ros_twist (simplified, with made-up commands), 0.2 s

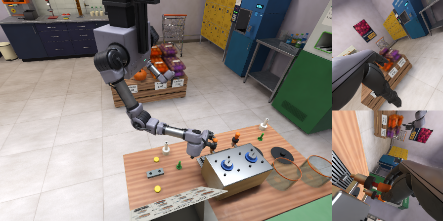R 601 -81 244, 79 46 -42, -50 86 0, 25, tips 14 25 125, 22 63 126, 5 66 126, -12 43 55, -28 40 51. L 99 580 213, -9 37 -93, 20 -90 -38, 96, tips 15 12 123, 26 -105 124, 5 -106 125, -16 -106 122, -40 -102 103. Base. Camera 543 -819 1038, -26 72 -64, 93 36 3

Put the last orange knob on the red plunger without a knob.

right_twist: {linear: {x: -0.002, y: -0.001, z: 0.013}, angular: {x: -0.01, y: 0.06, z: 0.00}}
right_gripper: {position: 0.026}
right_thumb: {thumb_x: -0.002, thumb_y: -0.010, thumb_z: 0.001}
right_index: {index_x: 0.000, index_y: 0.005, index_z: -0.001}
right_middle: {middle_x: 0.000, middle_y: 0.005, middle_z: -0.002}
right_ring: {ring_x: 0.000, ring_y: 0.000, ring_z: 0.000}
right_little: {little_x: 0.000, little_y: 0.000, little_z: 0.000}
left_twist: {linear: {x: 0.000, y: 0.000, z: 0.000}, angular: {x: 0.00, y: 0.00, z: 0.00}}
left_gripper: {position: 0.096}
left_thumb: {thumb_x: 0.000, thumb_y: 0.000, thumb_z: 0.000}
left_index: {index_x: 0.000, index_y: 0.000, index_z: 0.000}
left_middle: {middle_x: 0.000, middle_y: 0.000, middle_z: 0.000}
left_ring: {ring_x: 0.000, ring_y: 0.000, ring_z: 0.000}
left_little: {little_x: 0.000, little_y: 0.000, little_z: 0.000}
cmd_vel: {linear: {x: 0.000, y: 0.000}, angular: {z: 0.00}}
